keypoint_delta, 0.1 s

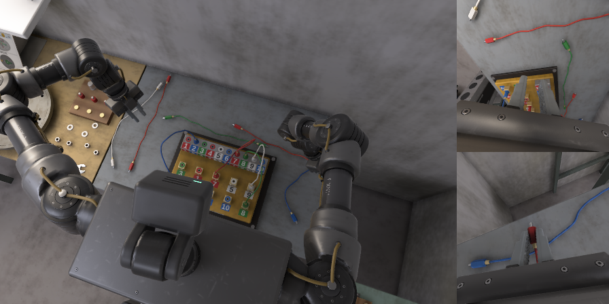R 331 1199 303, 58 75 -31, -48 1 -88, 13. L -352 1041 466, 22 95 -21, 69 0 73, 22. Base. Camera 1238, -4 95 30, 100 4 0

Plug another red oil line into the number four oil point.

R486461494482509491494509514 L500500500 B500500500
